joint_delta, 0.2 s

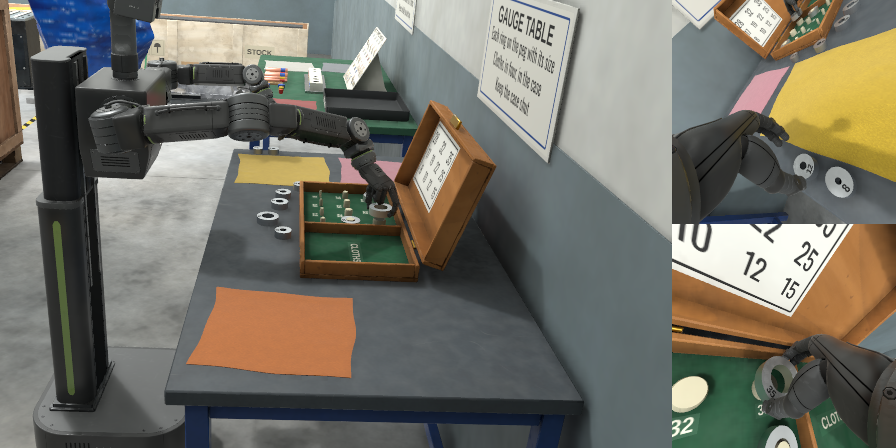R joints 103 9 -124 52 -98 67 -94, 708 -144 60, -1 0 -100, 79 -62 0, 51, tips 13 9 105, 20 73 105, 5 73 105, -8 35 47, -18 35 43. L joints 110 100 -108 103 108 -61 -36, 417 464 66, 0 0 -100, -82 57 0, 50, tips 13 -8 105, 20 -71 105, 5 -70 105, -8 -34 56, -18 -33 50. Torso joints 649. Base. Camera 471 -1783 703, 7 92 -39, 100 -5 7

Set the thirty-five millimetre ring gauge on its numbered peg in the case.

R490501510497484500506485t502526495i499488499m500487498r500499500l500500500 L500500499500501501499501t500500500i500500500m500500500r500500500l500500499 B500500500
